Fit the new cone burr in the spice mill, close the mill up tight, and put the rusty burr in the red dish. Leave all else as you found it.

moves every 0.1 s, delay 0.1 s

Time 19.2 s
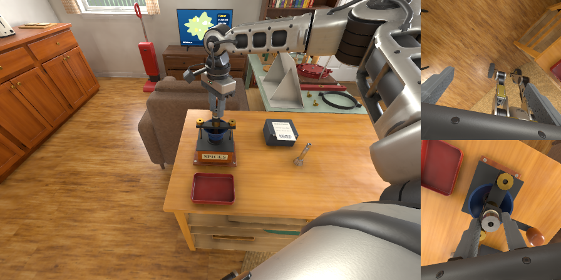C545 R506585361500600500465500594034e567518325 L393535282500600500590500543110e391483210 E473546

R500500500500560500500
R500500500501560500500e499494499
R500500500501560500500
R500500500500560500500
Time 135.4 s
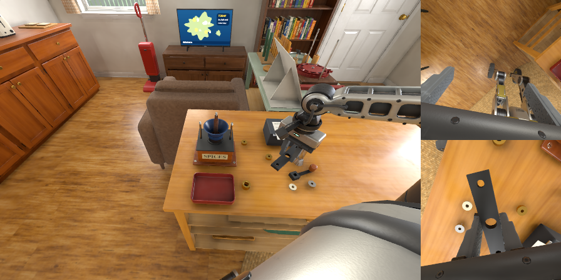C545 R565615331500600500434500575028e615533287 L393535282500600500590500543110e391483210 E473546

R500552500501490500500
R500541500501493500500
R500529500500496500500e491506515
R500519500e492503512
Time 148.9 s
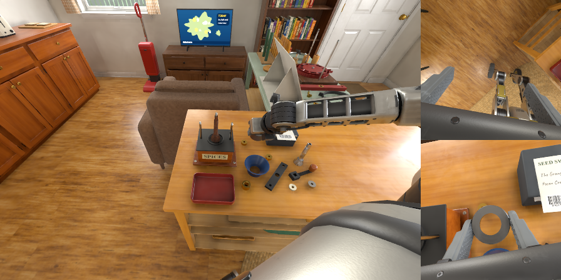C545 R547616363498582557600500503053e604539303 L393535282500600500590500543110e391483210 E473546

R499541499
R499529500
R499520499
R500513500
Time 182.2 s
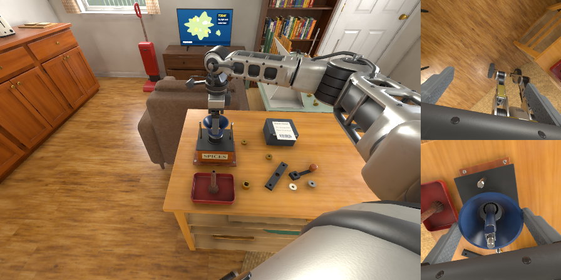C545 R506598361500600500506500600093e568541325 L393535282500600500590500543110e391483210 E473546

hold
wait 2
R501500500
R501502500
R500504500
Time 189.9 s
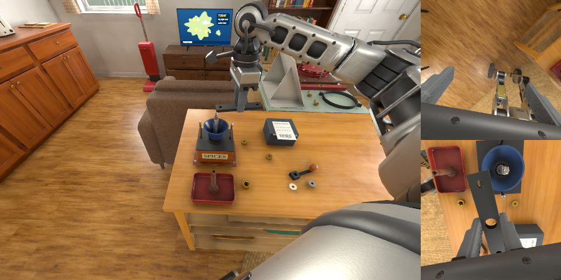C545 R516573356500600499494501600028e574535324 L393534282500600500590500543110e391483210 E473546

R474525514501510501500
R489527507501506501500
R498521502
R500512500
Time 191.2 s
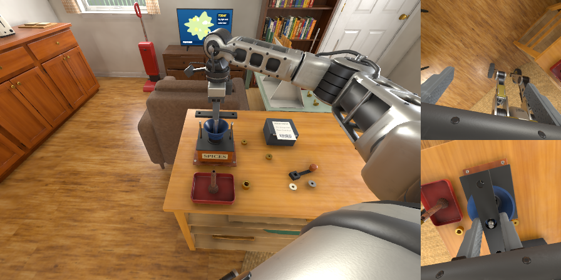C545 R506587361500600500507500600028e568540325 L393535282500600500590500543110e391483210 E473546

R500505500
R500505500
R500505500
R500505500
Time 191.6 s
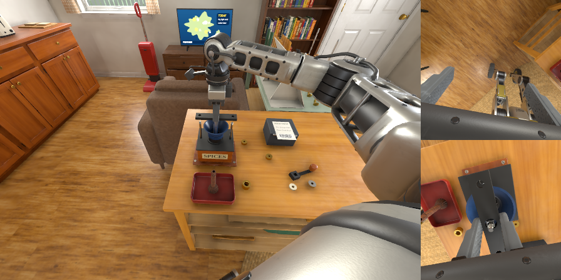C545 R506590361500600500507500600028e568541325 L393535282500600500590500543110e391483210 E473546

R500505500
R500505500
R500505500
R500505500
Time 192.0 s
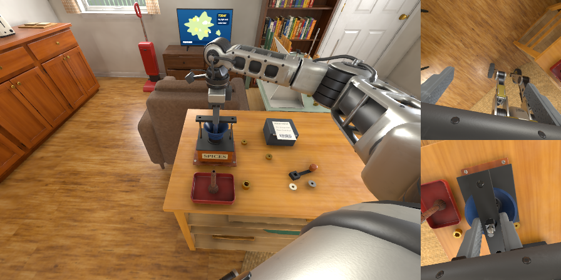C545 R506592362500600500507500600028e568542325 L393534282500600500590500543110e391483210 E473546

R500505500
R500505500
R500505500
R500505500
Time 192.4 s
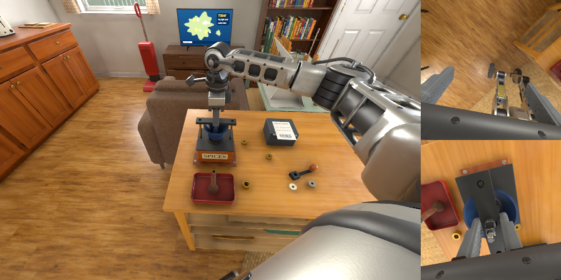C545 R506595361500600500507500600028e568543325 L393534282500600500590500543110e391483210 E473546

R500504500
R500504500
R500505500
R500505500
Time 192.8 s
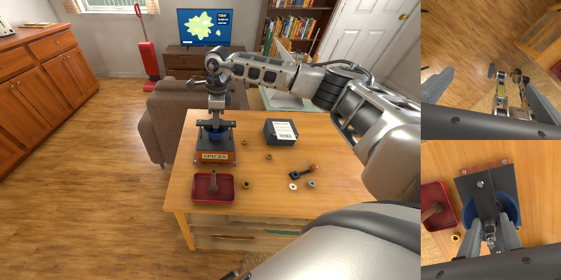C545 R506597361500600500507500600028e568544325 L393534282500600500590500543110e391483210 E473546

R500503500
R500501500
hold
hold
R500501500500500500514
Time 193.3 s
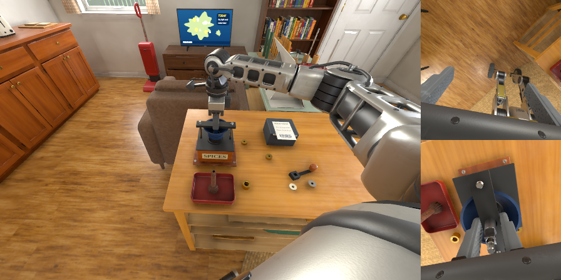C545 R506598362500600500507500600028e568545325 L393535282500600500590500543110e391483210 E473546

hold
hold
hold
R500493499
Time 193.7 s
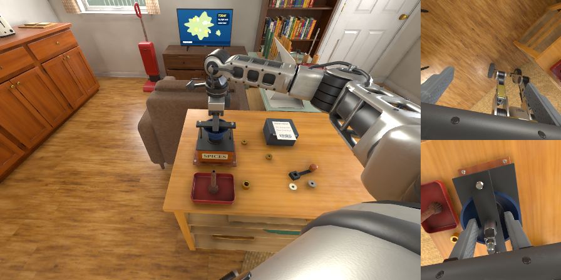C545 R506598362500600500507500600042e568545325 L393535282500600500590500543110e391483210 E473546

R500481499
R500469500
R500462500
R504459502
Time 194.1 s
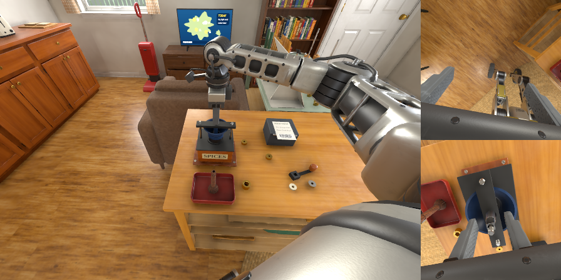C545 R506587361500600500507500600042e568540325 L393535282500600500590500543110e391483210 E473546

R510459504500499500500
R524469510500498500500
R543486518500498500500
R554502522499498500500
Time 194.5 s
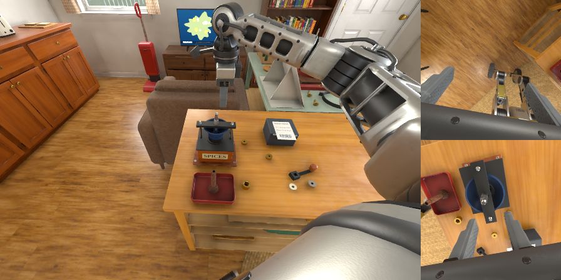C545 R517574366500600501505499600042e574535324 L393535282500600500590500543110e392483210 E473546

R555513523499497500500
R547527520500497500500
R536542515501497500500
R523553509500497499500
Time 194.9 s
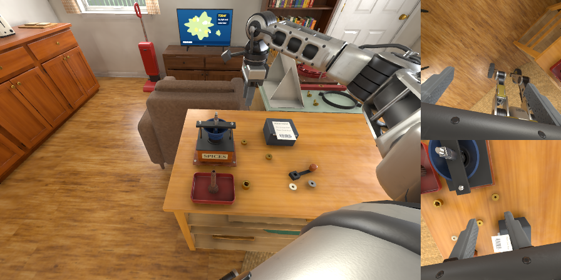C545 R537585374499600500500500600042e584538319 L393534282500600500590500543110e391483210 E473546

R511559504500498499500
R503561501501498500500e499517498
R500560500501498500500e495516500
R499554500500498500500
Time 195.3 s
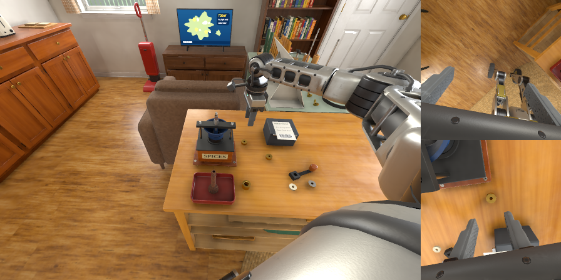C545 R540611375500600500497500600042e584546318 L393535282500600500590500543110e391483210 E473546

R499546500500498500500
R500535500
R500524500
R500513500
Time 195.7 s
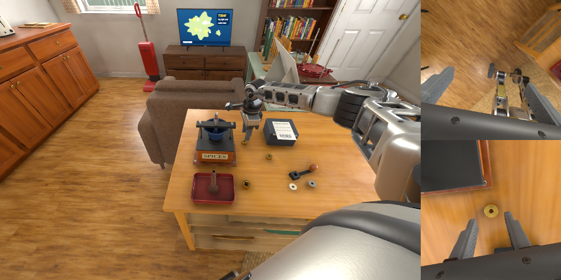C545 R540627375500600500495500600042e580552318 L393534282500600500590500543110e391483210 E473546

R500505500
hold
R500500500500499500500
hold
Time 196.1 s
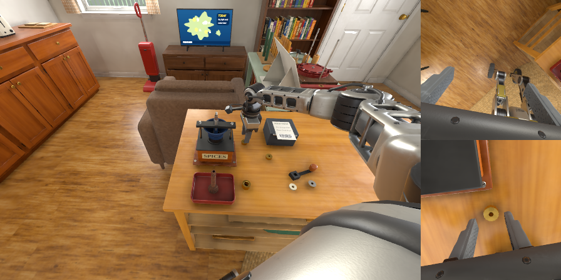C545 R540629375500600500495500600042e580552318 L393534282500600500590500543110e391483210 E473546

hold
R500507500
R500514501
R500516500
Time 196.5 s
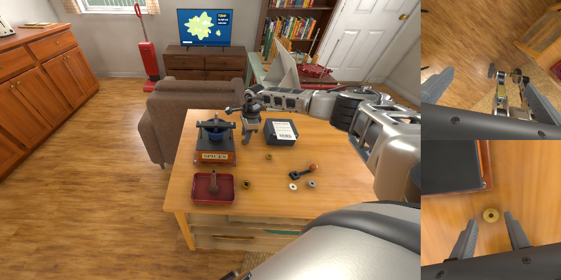C545 R540632375500600500494500600042e579554319 L393534282500600500590500543110e391483210 E473546

R500513500
R500510500
R500509500
hold
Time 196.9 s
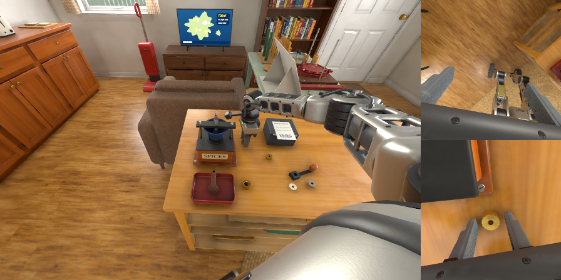C545 R540637375500600500495500600042e577556318 L393534282500600500590500543110e391483210 E473546

R500502500
hold
R500500500500500500479
hold
hold
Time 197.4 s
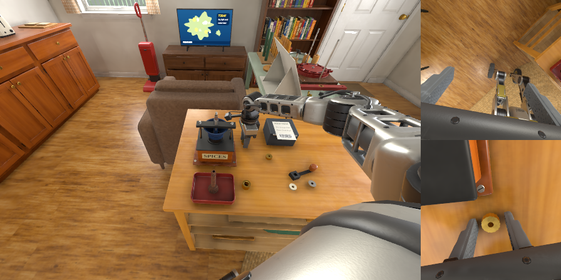C545 R540637375500600500495500600026e577556318 L393535282500600500590500543110e391483210 E473546

hold
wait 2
R500486500500495500500
R500470500500487500500
R500453500500475500500
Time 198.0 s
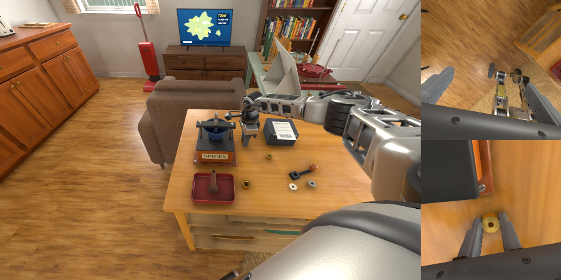C546 R540633375500600500489500599026e579553318 L393535282500600500590500543110e391483210 E473546

R500442500500465500500
R500436500500459500500
R500436500499457500500
R500436500499457500500
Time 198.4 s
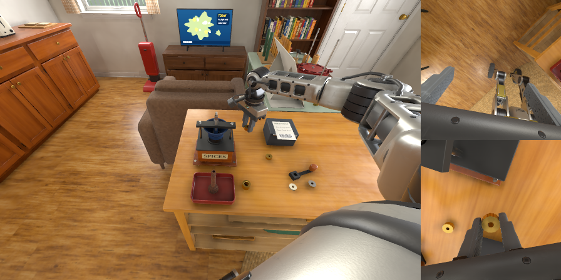C545 R540608375500600501440499580026e585543318 L393535282500600500590500543110e391483210 E473546

R499436499500457500500
R493440495500455500500
R485447489500452500500
R471464479500451499500
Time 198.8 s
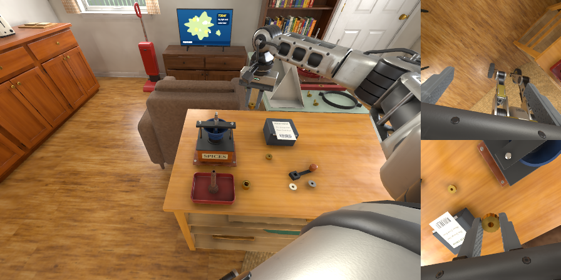C545 R538581373499600501403499525026e585535319 L393534282500600500590500543110e391483210 E473546

R461482471500452499500
R463504472499455499500
R471522478499460500500
R484534488499475501500
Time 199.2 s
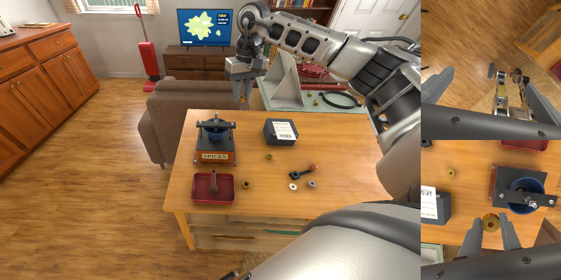C545 R524577363501600500410501457026e581535321 L393535282500600500590500543110e392483210 E473546

R495535496500490501500e501509499
R500528500
R501519500
R500510500
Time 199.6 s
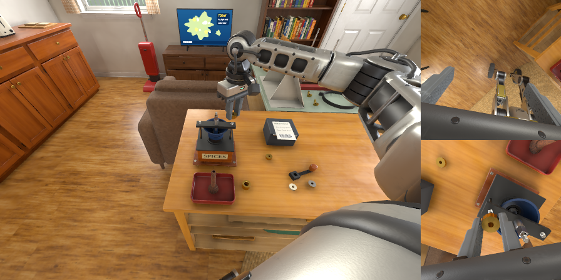C545 R521590360500600500418500443026e581539321 L393535282500600500590500543110e391483210 E473546

hold
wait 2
R500500500
R500502500
R500504500
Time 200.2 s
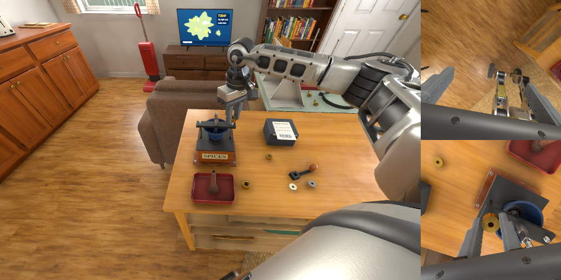C545 R521592361500600500417500444026e581539321 L393535282500600500590500543110e391483210 E473546

R500505500
R500504500
R500504500
R500503500
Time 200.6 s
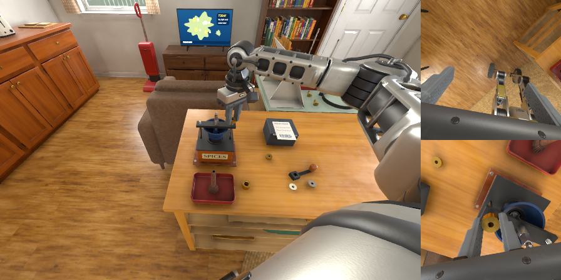C545 R521594361500600500417500444026e581540320 L393535282500600500590500543110e391483210 E473546

hold
R500501500
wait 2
R500501500500525500500
R500501500500550500500
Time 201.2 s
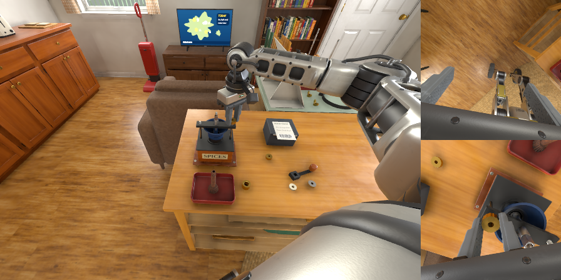C545 R521594361500600500410500456026e581540321 L393535282500600500590500543110e391483210 E473546

R500501500500559500500
R500501500500560500500
R500501500500560500500
R500501500500560500500
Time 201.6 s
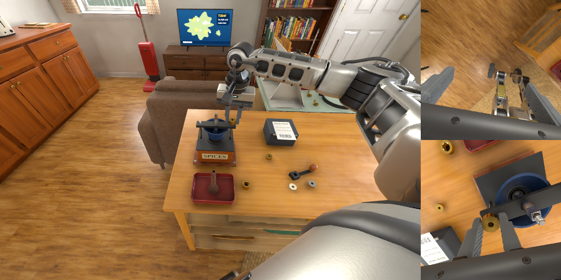C545 R521594361500600500409500542026e581542320 L393535282500600500590500543110e391483210 E473546

R500501500500560500500
R500501500500560500500e500499500
R500501500500560500500
R500500500500560501500
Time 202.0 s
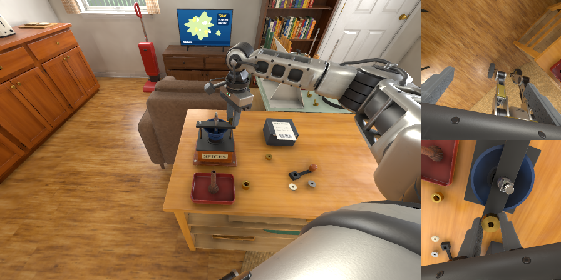C545 R521594361500600500476500597026e581542321 L393535282500600500590500543110e391483210 E473546

R500500500500560500500
R500500500500560500500
R500500500500560500500
R500500500500560500500
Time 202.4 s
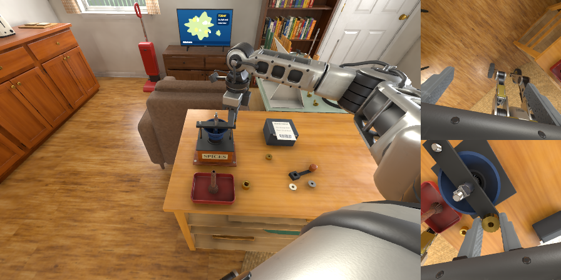C545 R521594360500600500561500580026e581543320 L393535282500600500590500543110e391483210 E473546

R500500500500560500500
R500500500500560500500
R500500500500560500500
R500500500500560500500e501498500
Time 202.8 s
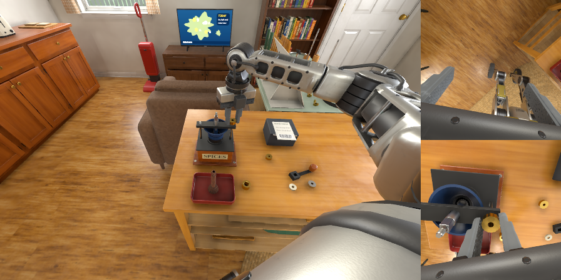C545 R521594360500600500600500502026e580545320 L393535282500600500590500543110e391483210 E473546

R500500500500560500500
R500500500500560500500
R500500500500560500500
R500500500500560500500
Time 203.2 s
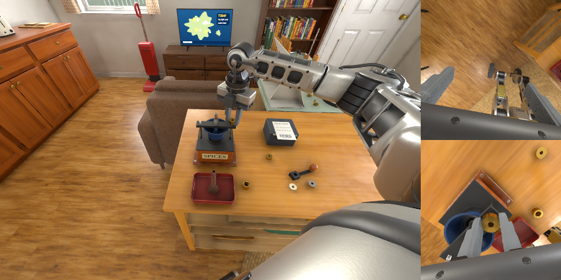C545 R521594360500600500564500423026e580544320 L393535282500600500590500543110e391483210 E473546

R500500500500560500500
R500500500500556500510
R500500500500535500508
R500500500500509500500
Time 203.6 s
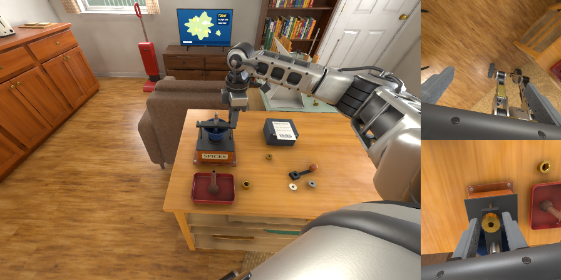C545 R521594361500600500495500400035e580546320 L393535282500600500590500543110e391483210 E473546

R500500500500478500500
R500500500500453500500
R500500500500442500500
R500500500500440500500
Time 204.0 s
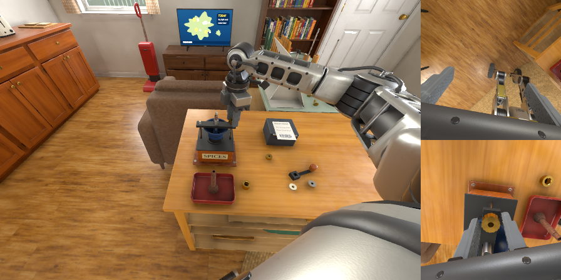C545 R521594360500600500549500413034e580545320 L393535282500600500590500543110e391483210 E473546

R500500500500440500500
R500500500500440500500
R500500500500440500500
R500500500500440500500
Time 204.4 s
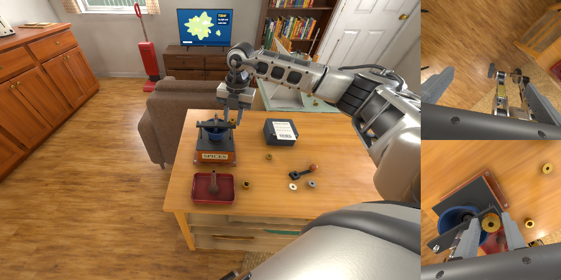C545 R521594360500600500599500484034e580544320 L393535282500600500590500543110e391483210 E473546

R500500500500440500500e500494501
R500500501500440500500
R500500501500440500500
R500500500500440500500
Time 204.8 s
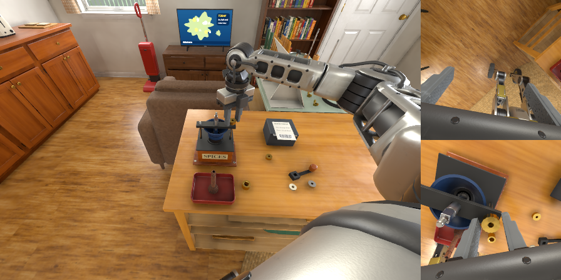C545 R521594361500600500574500567034e580543320 L393535282500600500590500543110e391483210 E473546

R500500499500440501500
R500500499500440500500
R500500500500440500500
R500500501500440500500
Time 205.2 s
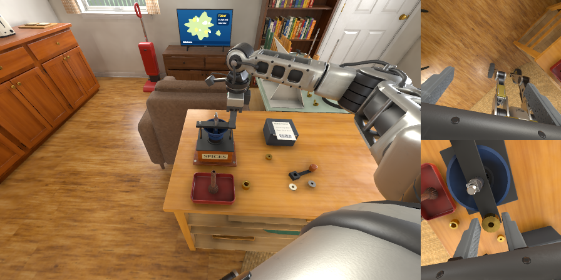C545 R521594360500600500494500600034e581542320 L393535282500600500590500543110e391483210 E473546

R500500501500440500500
R500500500500440500500
R500500500500440500500
R500500500500440500500
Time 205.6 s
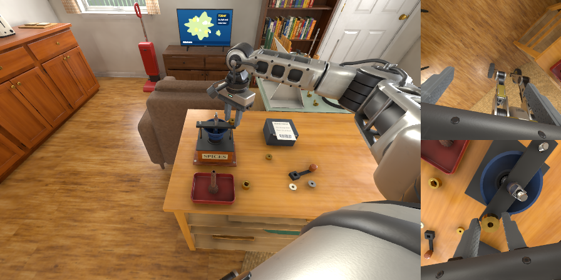C545 R521594361500600500418500557034e581542320 L393535282500600500590500543110e391483210 E473546

R500500500500440500500
R500500500500440500500
R500500500500440500500e501496500
R500500500500444500487
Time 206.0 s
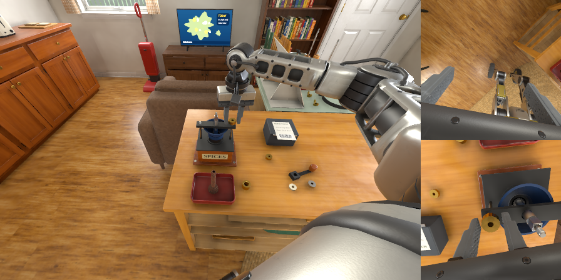C545 R521595361500600500404500472034e581541320 L393535282500600500590500543110e391483210 E473546

R500500500500465500500
hold
R500500500500498500500
R500500500500504500495
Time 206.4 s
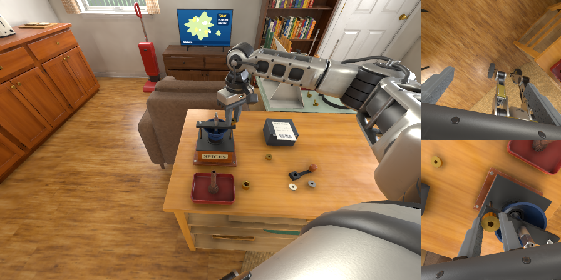C545 R521594361500600500417500444026e581541320 L393535282500600500590500543110e391483210 E473546

R500500500500525500500
R500500500500547500500
R500500499500558500500
R500500499500560500500
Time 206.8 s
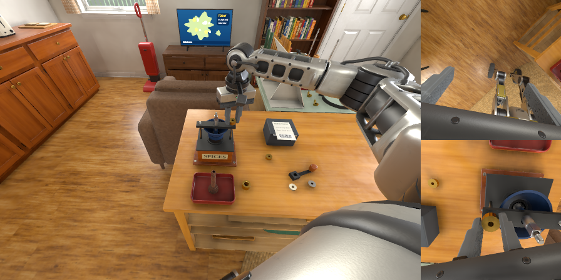C545 R521594361500600501400500498026e581541320 L393535282500600500590500543110e391483210 E473546

R500500499500560500500
R500500499500560500500e500500500
R499500500500560501500
R499500500500560501500
